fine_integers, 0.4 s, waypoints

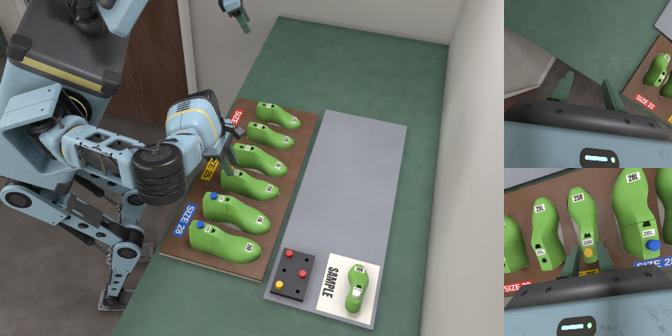R 464 -185 89, 32 -12 -94, -34 -94 0, 30. L 520 347 188, 42 0 -91, 0 -100 0, 53. Base. Camera 483 -1098 1099, 3 67 -74, 100 -4 0
46358,-18550,8904,29866,-5287,5327,2956,52040,34660,18809,-30650,-35,-6749,5292,0,0,0

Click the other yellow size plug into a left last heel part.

48083,-23574,10427,29869,-5286,5343,3232,52026,34639,18832,-30649,-36,-6749,5292,-6,-6,-2
